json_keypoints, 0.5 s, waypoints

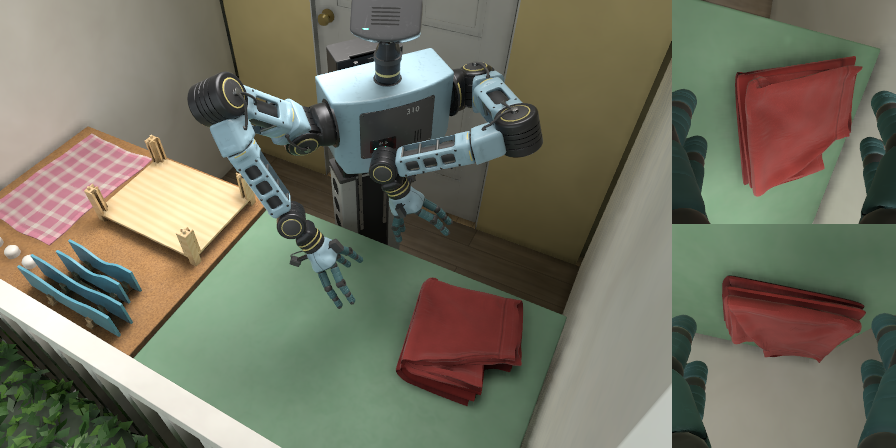R 357 -228 201, 35 46 -82, -87 48 -10, 112, tips 19 -66 131, 19 66 131, -19 66 131, -19 -66 131. L 291 -2 222, 28 37 -88, 53 70 47, 112, tips 19 66 131, 19 -66 131, -19 -66 131, -19 66 131. Base. Camera 1121 -461 1282, -65 18 -74, 33 94 -6
{"right": {"points": [315.4, -282.8, 299.2, 414.4, -259.4, 207.7, 299.6, -196.3, 194.3], "thumb": [18.5, -65.9, 131.3], "index": [18.6, 66.0, 131.1], "middle": [-18.6, 66.4, 131.3], "ring": [-18.6, -66.4, 131.3]}, "left": {"points": [257.1, -46.0, 328.0, 326.3, 44.8, 252.5, 255.9, -48.0, 191.1], "thumb": [18.6, 65.7, 131.2], "index": [18.6, -65.8, 131.2], "middle": [-18.6, -66.0, 131.1], "ring": [-18.6, 65.9, 130.9]}, "base": [0.0, 0.0, 0.000]}

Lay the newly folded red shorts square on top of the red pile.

{"done": true}
